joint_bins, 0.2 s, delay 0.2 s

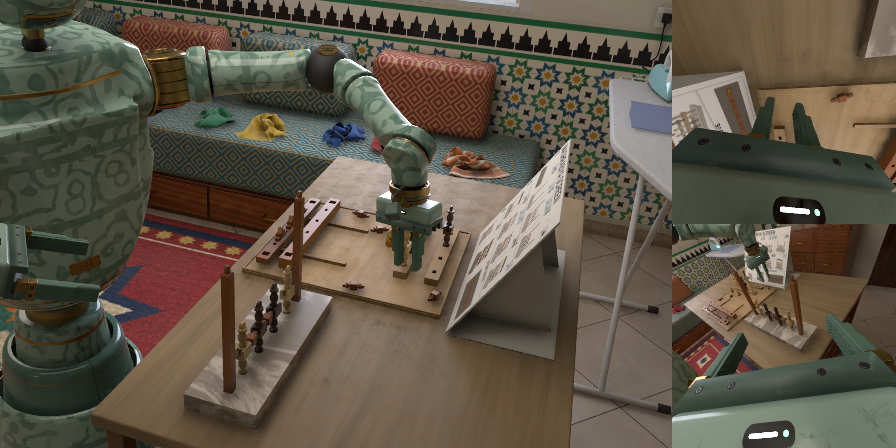R joints 89 76 -83 130 -68 26 -43, 461 -157 264, 36 88 -33, 93 -38 0, 110. L joints 110 55 -114 79 -107 84 -86, 582 394 117, 9 2 -100, -99 -11 -9, 27. Torso joints 282. Base. Camera 1219 -505 752, -60 66 -46, 72 69 6

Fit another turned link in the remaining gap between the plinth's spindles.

128 128 128 128 128 128 128 255 115 125 132 103 138 120 104 62 128 128 128 128
